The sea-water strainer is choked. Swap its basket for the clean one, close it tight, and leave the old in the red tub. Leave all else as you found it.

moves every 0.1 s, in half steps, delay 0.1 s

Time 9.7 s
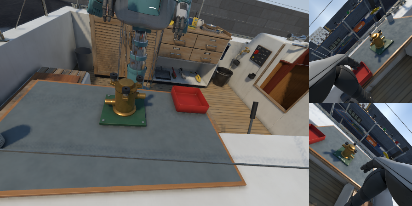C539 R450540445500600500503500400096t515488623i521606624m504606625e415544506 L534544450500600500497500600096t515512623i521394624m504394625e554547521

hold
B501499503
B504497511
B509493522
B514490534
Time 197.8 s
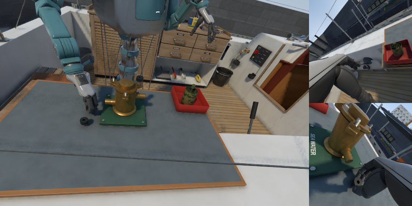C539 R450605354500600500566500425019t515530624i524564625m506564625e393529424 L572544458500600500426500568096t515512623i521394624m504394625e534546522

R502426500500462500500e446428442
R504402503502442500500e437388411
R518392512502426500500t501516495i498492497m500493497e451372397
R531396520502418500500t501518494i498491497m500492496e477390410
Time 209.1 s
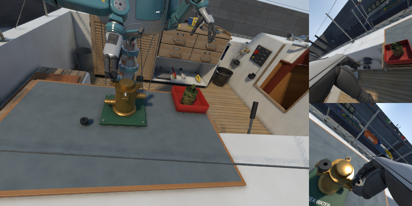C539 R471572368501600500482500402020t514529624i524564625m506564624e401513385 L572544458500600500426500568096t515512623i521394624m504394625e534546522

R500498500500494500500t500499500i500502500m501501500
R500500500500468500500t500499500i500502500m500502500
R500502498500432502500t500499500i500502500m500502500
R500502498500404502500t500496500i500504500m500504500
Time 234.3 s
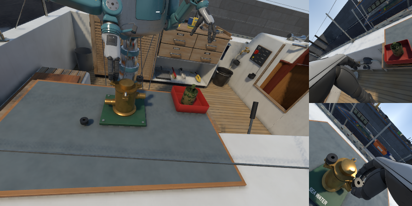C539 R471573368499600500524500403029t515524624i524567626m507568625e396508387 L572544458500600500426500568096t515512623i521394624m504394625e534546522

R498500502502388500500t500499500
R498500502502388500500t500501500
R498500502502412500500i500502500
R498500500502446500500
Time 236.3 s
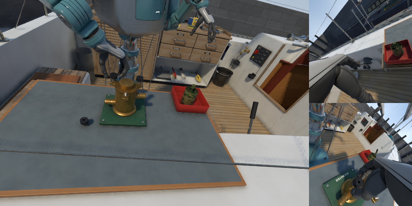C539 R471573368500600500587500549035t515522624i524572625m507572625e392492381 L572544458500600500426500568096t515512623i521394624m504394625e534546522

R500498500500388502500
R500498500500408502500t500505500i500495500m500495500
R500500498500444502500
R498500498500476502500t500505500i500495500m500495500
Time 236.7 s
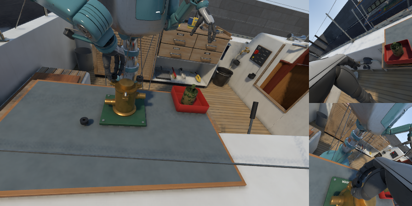C539 R471572368501600500534499594030t515524624i524569626m507569626e406507378 L572545458500600500426500568096t515512623i521394624m504394625e534546522

Rt500504500i500494500m500494500
Rt500504500
Rt500502499i500498499m500498499
R500502500t501510497i499495498m499496497
R500502500498518500500t501517494i498492497m499493496
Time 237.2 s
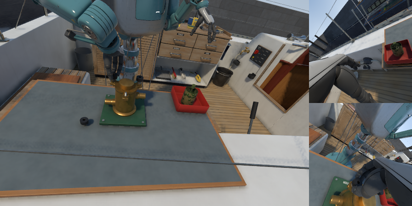C539 R471572368500600501529499596022t515528625i524565626m507565626e409508377 L572544458500600500426500568096t515512623i521394624m504394625e534546522

R500502500500550500500t502520494i498490497m499491496
R500500500500572500500t502525491i498487496m500488496
R500500500500580500500t503527489i498486495m500487495
R500500500500582500500
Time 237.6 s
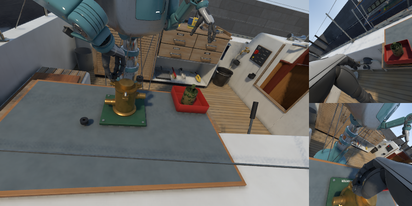C539 R471573368500600500557500582019t515530624i524564625m506564624e402505379 L572544458500600500426500568096t515512623i521394624m504394625e534546522

R500500500500582500500t503526491i498487496e452426504
R500500500498572498500t504534485i497482494m499483493
R500500500500554498500t505536483i496481493m499482492
R500500500500542500500t505538482i496480492m499481491
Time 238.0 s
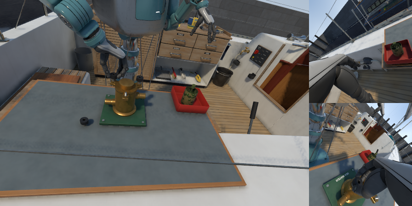C539 R471573368500600500593500537018t515530624i525563625m506564625e392491380 L572545458500600500426500568096t515512623i521394624m504394625e534546522

R500500498500538500500t505537482
R500500498498534500500
R500500498498532500500t505535484i497481493m500482492
R500500498500530500500t504533485i497482493m500483492
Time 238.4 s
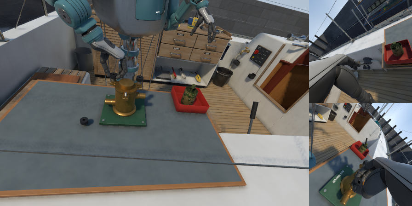C539 R471573368500600500600501509017t515531624i524563625m505563625e393480377 L572544458500600500426500568096t515512623i521394624m504394625e534546522

R500500498502528500500t504532486i496483494m500484493
R500500500502528500500t504531487
R500500500500528500500t504530488i496484495
R500500500500532500500t504529488m499485493
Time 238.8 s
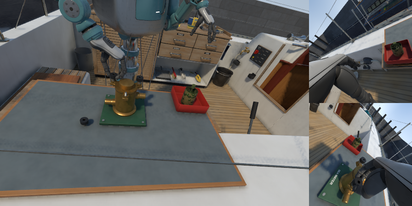C539 R471573368500600500599500489018t515530624i524564625m507564625e395475375 L572544458500600500426500568096t515512623i521394624m504394625e534546522

R500500498500538500500t504529489m499485494
R500500498500540500500t504528490i497485495
R500500498500538500500t504527490m499486494
R500500498500538500500t504526490i497486495
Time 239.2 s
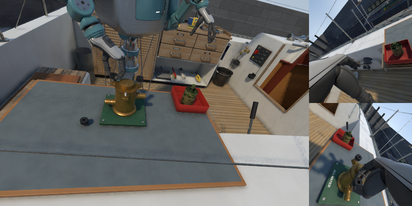C539 R471573368500600500593500464018t514530624i524563626m507564625e394476376 L572544458500600500426500568096t515512623i521394624m504394625e534546522

R500500498498540500500t505525491i497487496m499487495
R500500496498540500500
R500500496500536500500
R500500496500526500500t507524491
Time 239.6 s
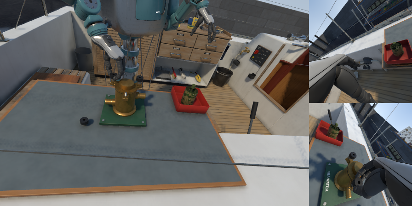C539 R471573369500600500580500439019t513530624i524563626m506564626e393480377 L572544458500600500426500568096t515512623i521394624m504394625e534546522

R500500496500518500500t508524492i498488496m499488495
R498500496500514500500t509523492
R498500496500514500500
R500500498500514500500
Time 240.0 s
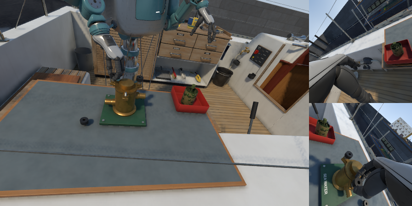C539 R471573368500600500570500428019t512530624i524563626m506564626e393484378 L572544458500600500426500568096t515512623i521394624m504394625e534546522

R500500498500514500500
R500500498500514502500t510525491i497488495
R500500500500498500500
hold
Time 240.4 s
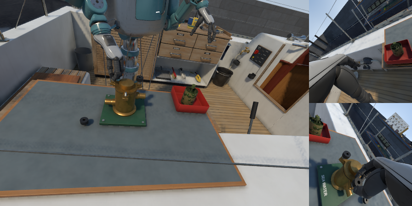C539 R471573368500600500562500422019t512530624i524563625m506564626e393487379 L572544458500600500426500568096t515512623i521394624m504394625e534546522

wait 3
Rt509520494i498489497m500490496
Rt503508498i499496499m500496499
Rt500499500i500501500m500501500
Rt500499500i500501500
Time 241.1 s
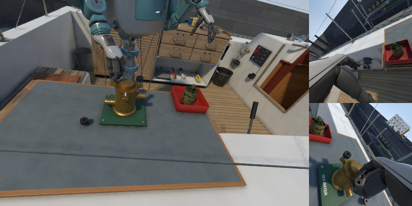C539 R471573368501600500565500424020t512529624i524564625m506564626e393486379 L572544458500600500426500568096t515512623i521394624m504394625e534546522

Rt500499500i500502500m500502500
Rt501498500i500502500m500502500
Rt501495500i500505500m500505500
Rt502492500i500507500m500507500
Rt502494500
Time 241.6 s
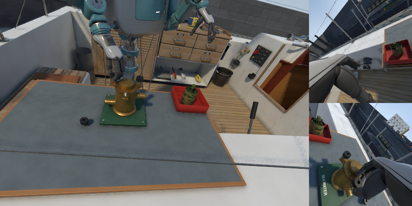C539 R471573368501600500565500424027t512525624i524567625m506568626e393486379 L572544458500600500426500568096t515512623i521394624m504394625e534546522

Rt502497500
Ri500502500
Rt501500500i500503500
hold
R500498500
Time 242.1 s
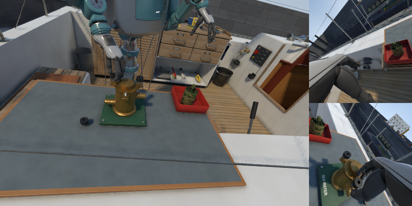C539 R471573368501600500565500424038t515520624i524572625m506573626e393486379 L572544458500600500426500568096t515512623i521394624m504394625e534546522

R500496500t500501500
R500484500i500503500
R500470498i500502500
R494468487i500499500
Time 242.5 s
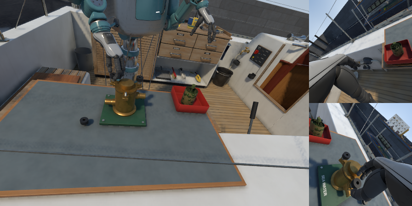C539 R471570368501600500565500424039t515520624i524575625m506573626e393484378 L572544458500600500426500568096t515512623i521394624m504394625e534546522

R485478474
R468504452
R453526429
R445540414
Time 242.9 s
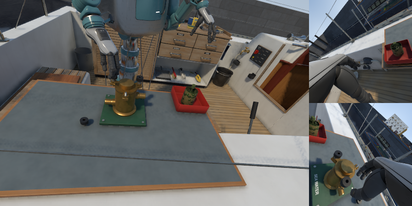C539 R466568361501600500565500424038t515520624i524573625m506573626e395472375 L572544458500600500426500568096t515512623i521394624m504394625e534546522

R444548410500498502500
R447562418
R455576427
R465586448
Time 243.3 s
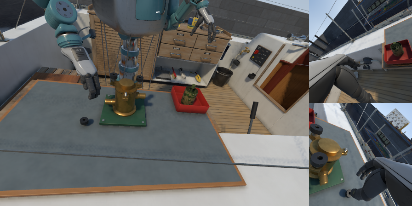C539 R455580343500600501566501425038t515521624i524573625m506573626e395474375 L572544458500600500426500568096t515512623i521394624m504394625e534546522

R480586468
R492568485
R499546494
R500524500
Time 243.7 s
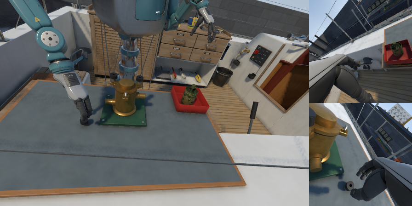C539 R451596336500600500566500425038t515521624i524573625m506573626e393493380 L572544458500600500426500568096t515512623i521394624m504394625e534546522

hold
R500500500
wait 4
R500498500
hold
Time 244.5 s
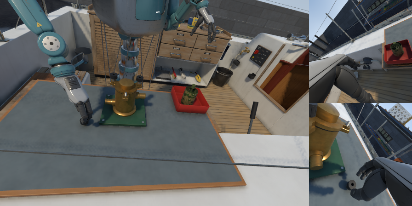C539 R451598336500600500566500424038t515521624i524573625m506573626e394496381 L572544458500600500426500568096t515512623i521394624m504394625e534546522

hold
hold
R502516500
R502534500t500503500i500498500m500496499
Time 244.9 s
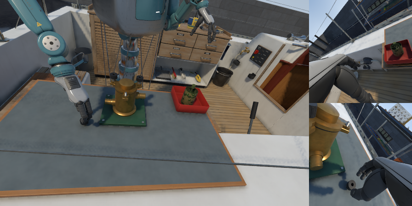C539 R451598336500600500566500424038t515521624i524573625m506573626e394496381 L572544458500600500426500568096t515512623i521394624m504394625e534546522

R502538500t500508500i500492500m500494499
R500530498t500510500i500489500
R500516500t500504500i500495500m501495500
R500506500i500496500m501496500
